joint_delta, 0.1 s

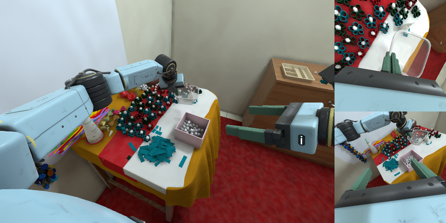R joints 41 36 -32 133 -107 70 9, 381 -37 345, 29 82 -49, 91 -40 -13, 110. L joints 71 27 -71 55 -115 62 45, 675 242 146, 42 -11 -90, 27 -93 24, 2. Torso joints 317. Camera 97 34 584, 67 30 -68, 41 -91 0

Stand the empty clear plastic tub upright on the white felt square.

L500498501497502500499498
